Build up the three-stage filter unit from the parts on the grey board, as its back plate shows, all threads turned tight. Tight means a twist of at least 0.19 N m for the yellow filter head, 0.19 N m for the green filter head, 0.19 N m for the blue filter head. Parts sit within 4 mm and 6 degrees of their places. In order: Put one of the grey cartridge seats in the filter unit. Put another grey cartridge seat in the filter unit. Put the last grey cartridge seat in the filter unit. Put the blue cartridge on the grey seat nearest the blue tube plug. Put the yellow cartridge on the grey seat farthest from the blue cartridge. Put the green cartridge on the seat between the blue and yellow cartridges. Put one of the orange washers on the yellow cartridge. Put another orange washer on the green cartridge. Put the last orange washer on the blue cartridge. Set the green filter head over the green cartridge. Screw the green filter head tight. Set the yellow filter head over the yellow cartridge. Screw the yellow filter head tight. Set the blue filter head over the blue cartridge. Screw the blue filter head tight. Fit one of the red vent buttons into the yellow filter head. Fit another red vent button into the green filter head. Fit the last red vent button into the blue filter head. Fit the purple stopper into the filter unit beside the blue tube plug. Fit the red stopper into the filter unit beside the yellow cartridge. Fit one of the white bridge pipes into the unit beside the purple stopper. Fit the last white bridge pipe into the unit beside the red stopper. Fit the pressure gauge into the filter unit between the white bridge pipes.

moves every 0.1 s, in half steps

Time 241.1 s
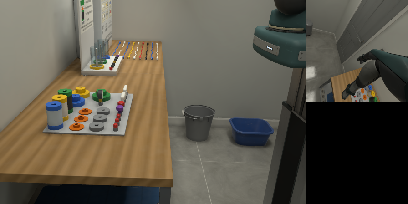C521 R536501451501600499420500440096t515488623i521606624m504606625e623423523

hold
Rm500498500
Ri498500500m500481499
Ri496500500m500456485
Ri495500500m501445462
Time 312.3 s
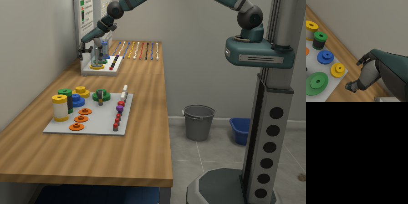C521 R429581593500600500401500487044t515506624i515587625m506544574e538491613

R500500500 B540504571
B540504572
B540504570
B537503565
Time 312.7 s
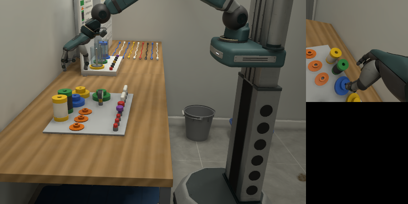C521 R422581550500600500406500465044t515506624i515587625m506544574e524491594

B534503559
B529502551
B523502540
R499498503 B516502527
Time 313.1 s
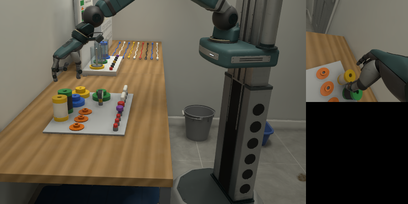C521 R422582522500600500412500452044t515506624i515587625m506544574e516491579

B508501514
R501498504
hold
hold
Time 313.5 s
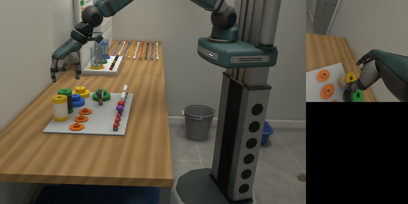C521 R422581521500600500413500451044t515506624i515587625m506544574e515491577

hold
hold
R500500500
hold
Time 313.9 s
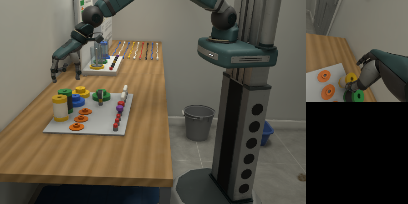C521 R422581520500600500413500451044t515506624i515587625m506544574e515491576

hold
hold
hold
R493502505500502500500 B500500500
R485510510
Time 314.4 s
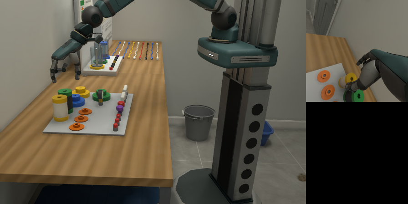C521 R421582520500600500413500452044t515506624i515587625m506544574e515492576

R476530514500504500500
R472550516500504500500
R471560518500504500500
R474560518500504500500
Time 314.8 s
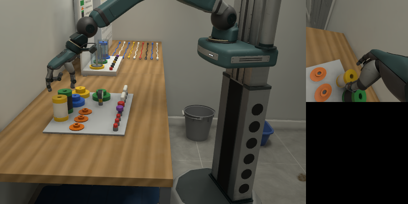C521 R415593524501600500411501454044t515506624i515587625m506544574e510500576

R481554515498504501500
R485546510t500505500i500495500
R490534507
R496526505500500500500i500495500
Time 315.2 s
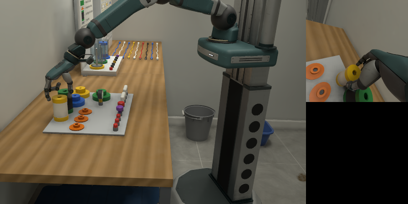C521 R413602526500600500410500456038t515510624i515583625m506544574e507508576

R498512501t500504500i500495500
Rt500504500i500495500
Rt500499500i500495500
Rt500501500i500498500
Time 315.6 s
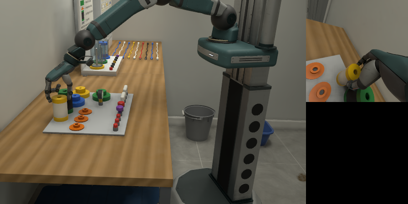C521 R412603526500600500410500456035t515511624i515579626m506544574e506509576

Rt501508499i501493499m500500498
Rt501515498i501488498m500500497
Rt501516498i501485498m500500497
Rt501517498i501483497m500500497
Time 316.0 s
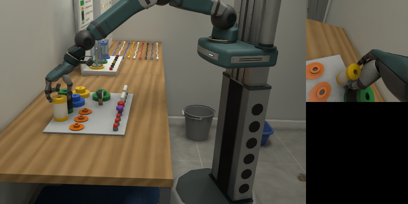C521 R412603526500600500410500456032t515514624i515578625m506544571e506509576

R500496500m500500497
R500478500t501517498m500500497
R499456503m500500497
R501426504
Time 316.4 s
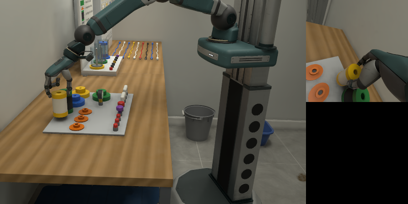C521 R412596526500600500410500456032t515513624i514577625m506544567e507506577

R501404509500502500500m500500497
R503402525500504500500
R501412548500506500500m500500497
R504438580502510499500
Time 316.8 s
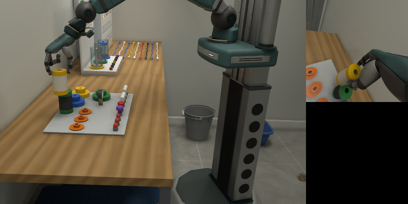C521 R413577533499600500409499459032t515514624i514577625m506544564e512493581

R506460608502516499500
R506474622499518498500m500501499
R507484626500520500500
R506488629502520499500
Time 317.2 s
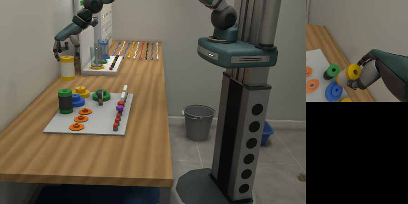C521 R414572560500600499404499472032t515513624i514577625m506545563e516481592

R505488628502520499500
R506488629502520499500
R506488629502520499500
R506488629502520499500
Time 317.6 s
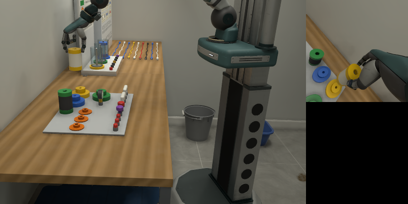C521 R416569587500600500401500487032t515514624i514577625m506545563e520474603

R505488630500522500500
R505488630500522500500
R506488629500522500500
R507488631500522500500
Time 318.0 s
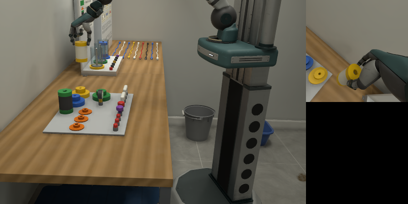C521 R417567615500600499400500505032t515514624i514577625m506545563e523471613

R507488631502522499500
R507488631502522499500
R507488631500522500500
R507488631500522500500
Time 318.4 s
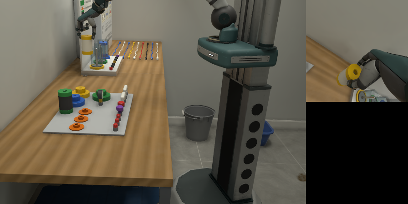C521 R419564642500600499402500521032t515513624i514577625m506545563e524470623

R506488629500520500500
R507490631502520499500t500517498i503484498
R509490630501520502500
R510494624501520502500
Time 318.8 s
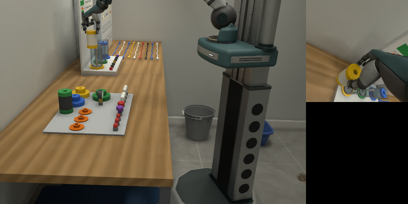C521 R420562670500600500407500536032t514514624i516578626m506545563e524473633

R507496616500518500500
R506500598500514500500
R505504579501510502500
R504506555501508502500
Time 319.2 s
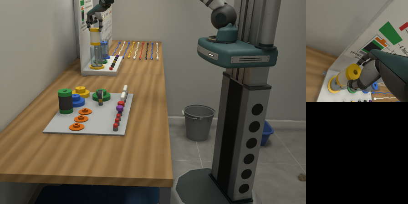C521 R421563689500600500411500546032t513514624i516578626m506545563e522478641

R503506537
R502502518500502500500
R502500506t503516498i500483497
hold
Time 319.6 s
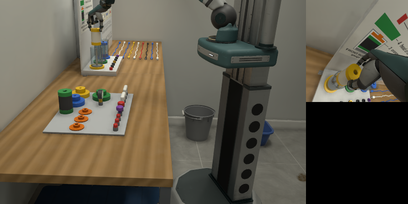C521 R421564693500600500412500547032t514514624i515578625m506545563e521480643

hold
R500514500
R498530501
R498542501502498499500
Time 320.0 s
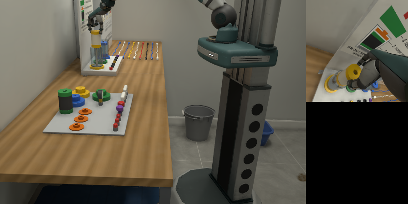C521 R421568693500600500412500547032t515514624i515578625m506545563e520481644

R500548500
R502550499
R500550500501500502500
R500546500
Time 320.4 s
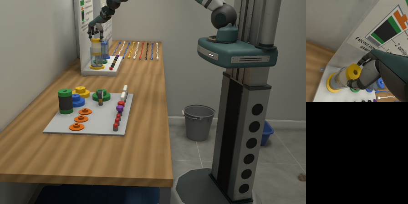C521 R421579693500600501411500546032t515514624i515578625m506545563e518485645

R500538500
R500528500
R502520499t501513498i502488498
R500510500t500504500i500496500
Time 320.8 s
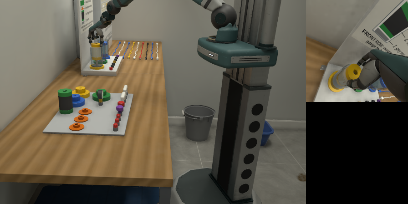C521 R421585693500600501411500546032t515514624i515578625m506545563e516488646

Rt500499500i500501500
Rt500497500i499503500
Rt500495500i500505500
Rt500494500i500507500m500499505
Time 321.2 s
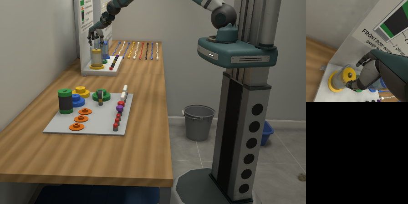C521 R421585693500600501411500546039t515510624i514582626m506545563e516489646

Rt500497500i500505500m500498507
Ri501502500m500499508
Rt501501500m500500506
Rm500501504
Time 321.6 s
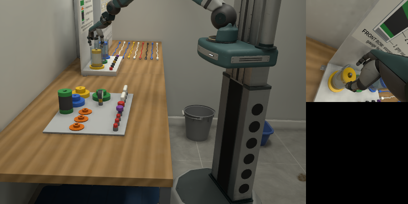C521 R421585693500600501411500546041t515508624i515586626m506543572e516489646

hold
hold
R501482497m500500501
R500466493
R499470474500496500500
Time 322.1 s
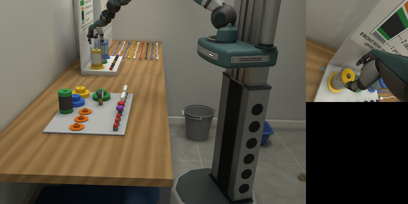C521 R421582692500600501411499546041t516508624i515586626m506544574e517487645

R498484448499492498500
R496500416499488498500
R493508391500484500500t500498500i500502500
R492512379500482500500
